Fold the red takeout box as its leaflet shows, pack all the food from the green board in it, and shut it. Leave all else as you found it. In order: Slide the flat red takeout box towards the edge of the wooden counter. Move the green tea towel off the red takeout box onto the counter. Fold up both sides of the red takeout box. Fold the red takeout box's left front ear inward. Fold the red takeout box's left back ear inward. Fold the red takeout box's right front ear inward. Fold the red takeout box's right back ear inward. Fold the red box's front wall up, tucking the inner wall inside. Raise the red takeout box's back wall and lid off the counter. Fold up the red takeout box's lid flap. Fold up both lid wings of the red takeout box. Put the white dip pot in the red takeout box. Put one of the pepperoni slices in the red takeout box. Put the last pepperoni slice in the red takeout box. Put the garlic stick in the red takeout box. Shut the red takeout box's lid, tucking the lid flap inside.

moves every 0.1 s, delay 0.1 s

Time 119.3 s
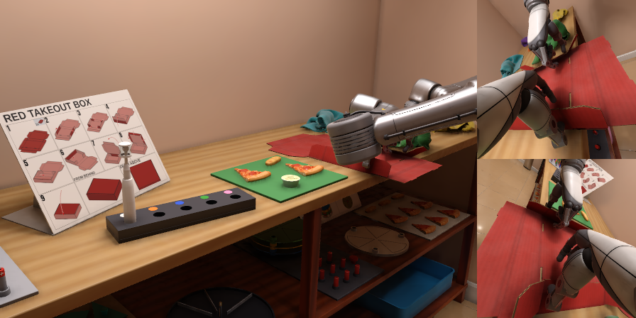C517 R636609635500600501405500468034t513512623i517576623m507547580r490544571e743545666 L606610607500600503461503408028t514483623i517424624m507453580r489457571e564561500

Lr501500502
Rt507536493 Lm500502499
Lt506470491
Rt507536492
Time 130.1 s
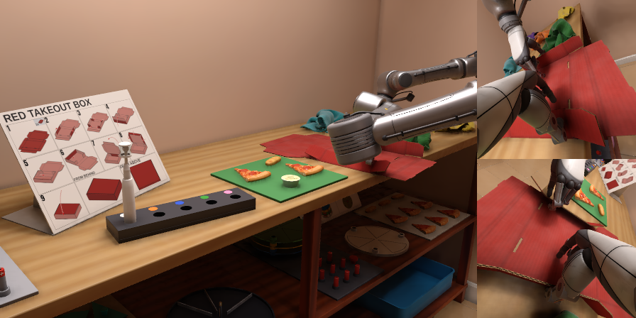C517 R626608658517598514421522442046t512508633i516592634m507547580r490544571e720536665 L608609611501600504467504406021t515476621i517424624m507453580r489457571e565562506

hold
hold
R503517500
Ri501523497
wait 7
Lt503482500
L503511503501499499500t502485501i499497500
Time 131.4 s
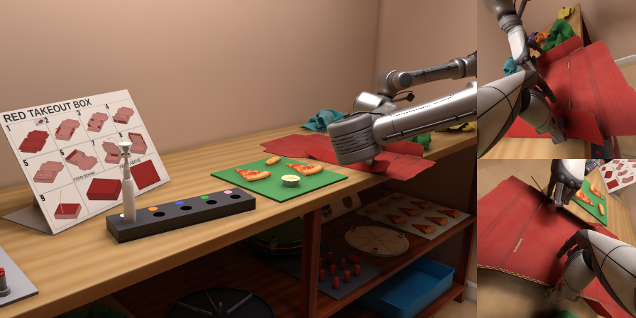C517 R626608658517598514421522442046t512508633i516593634m507547580r490544571e720536665 L608609611501600504467504406021t515476621i517424624m507453580r489457571e565562506

Ri502523497 L501498501500498499500
L497491499496498501500t502487501i500497500
L492491496491498503500t501494500i500495500
Ri500523497 L489490493489499504500t501495499i500501500
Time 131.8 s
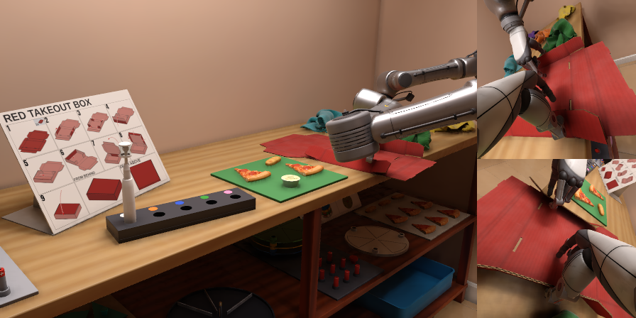C517 R626608658517598513421521442046t512508633i518594634m507547580r490544571e721536665 L607606611499600499468499405014t517467623i517420624m507453580r489457571e564557508

Ri500521497 L488486491491501503500t500503499i500499499
Ri499520497 L491484487498503500500t498509502i499496502
Ri499520498 L497485483507504497500t497516504i499492505
Ri499520498 L502487479513505495500t497515504
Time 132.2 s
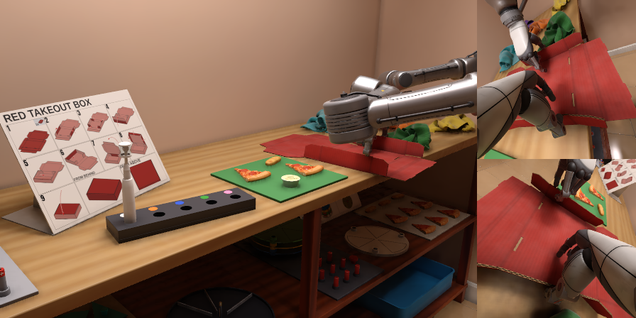C517 R626608658517598513421521442047t512508633i517594634m507547580r490544571e721536665 L603600606497600492466491406022t516473624i516416625m507453580r489457571e561551503

Ri499519498 L505490478515505494500
L508493478515505493500
L511495477515504493500t500502500e504506454
L510497482512503494500
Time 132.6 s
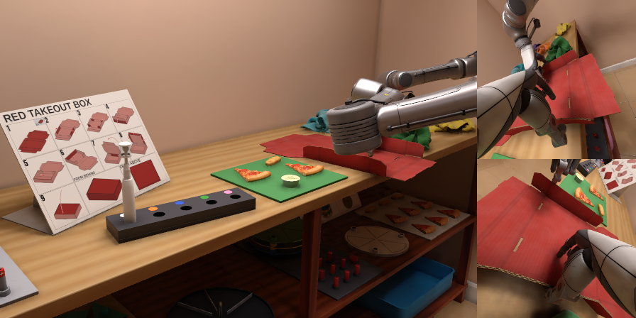C517 R626608658517598513421521442047t512508633i516594634m507547580r490544571e721536665 L607595597506599514460515410036t513485627i516412629m507453580r489457571e562553483

L504500491
hold
hold
L500501501
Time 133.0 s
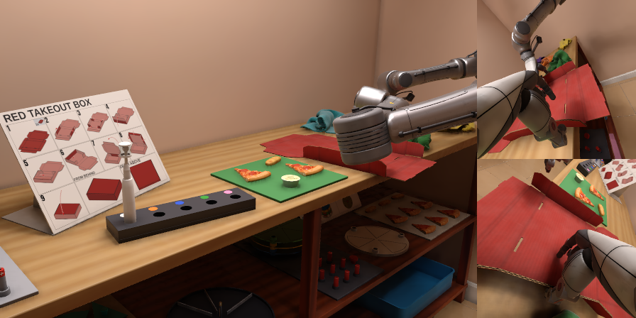C517 R626608658517598513421521442047t512508633i516593634m507547580r490544571e721536665 L609595593510597522459524412037t513486627i516412629m507453580r489457571e563554479

Ri499519498
Rt500501501
L499502501
hold
hold
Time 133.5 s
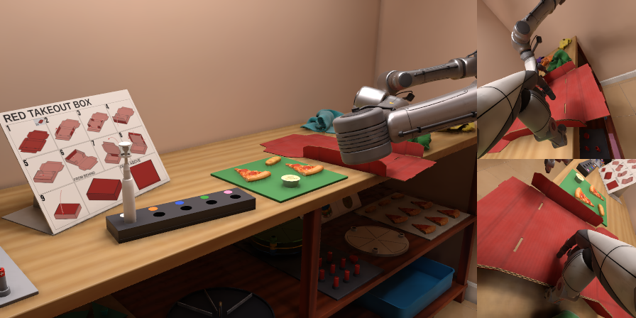C517 R626608658517598513421521442047t512508633i516593634m507547580r490544571e721536665 L609595594510597522459524412037t513486627i516412629m507453580r489457571e563554479

Rt500501500
hold
L500504501
L502518503
Rt500501499 L506531505
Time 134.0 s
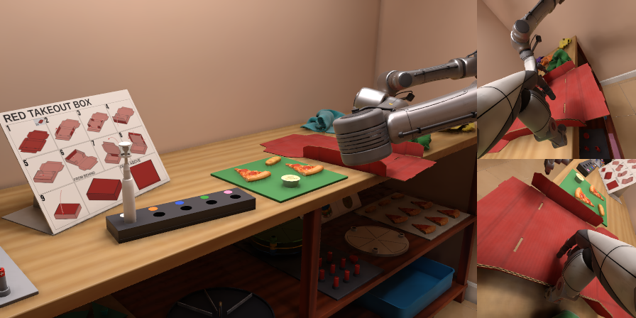C517 R626608658517598513421521442046t512508633i516593634m507547580r490544571e721536665 L609598594510597522459524412037t513486627i516412629m507453580r489457571e563556479

L511531510
L517523516
L521513521499500501500
L521505525498500501500
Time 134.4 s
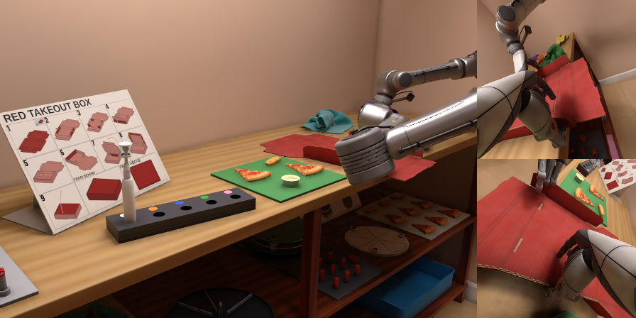C517 R626608658517598513421521442046t512509633i516593634m507547580r490544571e721536665 L616608600510597521458523412038t513487627i516412629m507453580r489457571e567568487

L513502531495499503500
L504501535492499504500
L492501534491500504500
Ri500519498 L482502529491500504500t500498500
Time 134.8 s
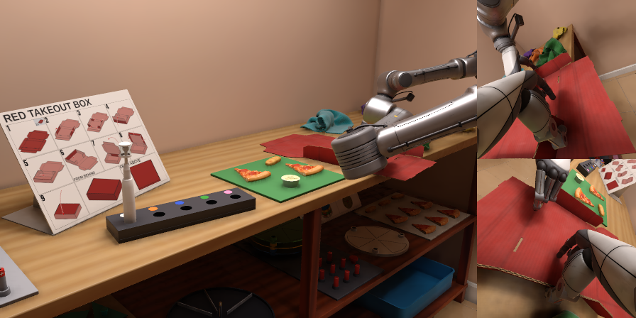C517 R626608658517598513421521442046t512509633i516593634m507547580r490544571e721536665 L618609614505599510458511410038t513487627i516412629m507453580r489457571e568567507

L473502520495500503500
L470502512498500502500t500498500
R503516499t500499500 L479501505
L490499504500500500500
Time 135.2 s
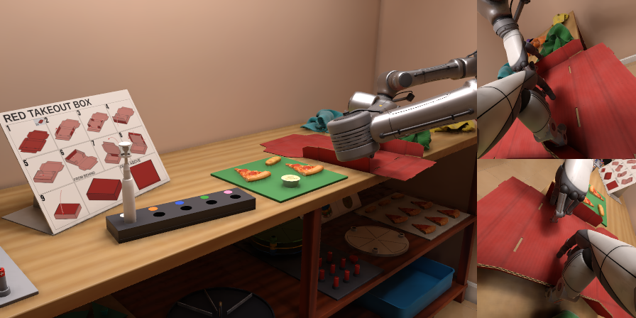C517 R626608658517598513421521442046t512509633i516593634m507547580r490544571e721536665 L608610620502600505458505409036t513485627i516412629m507453580r489457571e566562512

L487494516501500499500
L479486529502500499500t500501500
L471476530504500499500
L466471523505500498500t500501500
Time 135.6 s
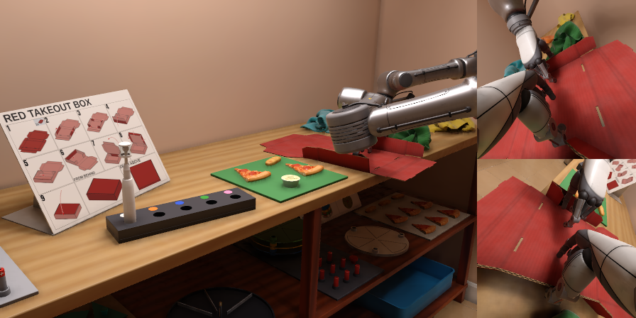C517 R626608658517598513421521442047t512508633i516594634m507547580r490544571e721536665 L599604629503600508458508410036t513485627i516412629m507453580r489457571e566557518

Ri499518499 L460475515506500497500
R502516499 L456483512506500497500
L451492510505500498500
L448498508505500498500
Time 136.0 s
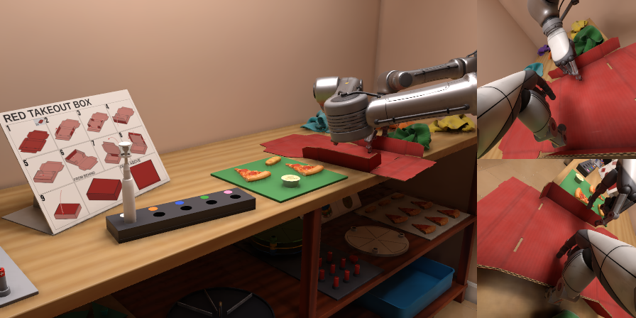C517 R626608658517598513421521442046t512508633i516593635m507547580r490544571e721536665 L581595635508598516458517411037t513486627i516412629m507453580r489457571e565552519

L447500507505499498500
Ri499518497 L451502507505499498500
Ri499519497 L472517506
L494532506
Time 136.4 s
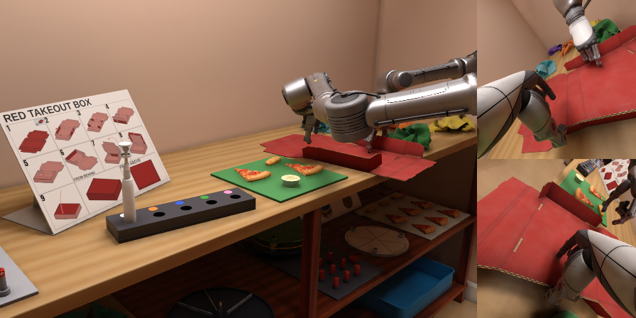C517 R626608658517598513421521442046t512508633i516593635m507547580r490544571e721536665 L562598638511597522459525412037t513486627i516412629m507453580r489457571e567554522

Ri499519497 L507532513499500500500
L512523521498500499500e512506526
Rt500501501 L517513525496500498500
R503515500i499519498 L522505525493500497500
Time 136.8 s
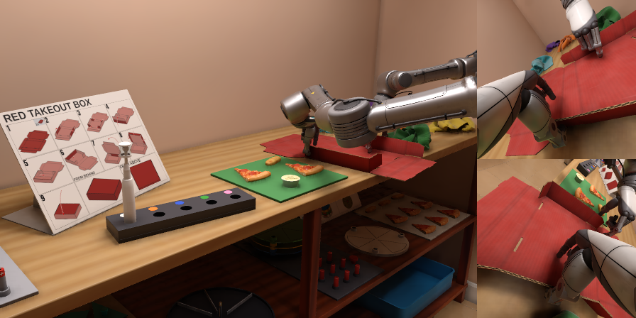C517 R626608658517598513422521442047t512507633i516593634m507547580r490544571e721536665 L567608646513597519459523411038t513487627i516412629m507453580r489457571e572558532

L529502518490500499500
L531501510489500501500
L520501503493500502500
Rt500501500 Lt500498500
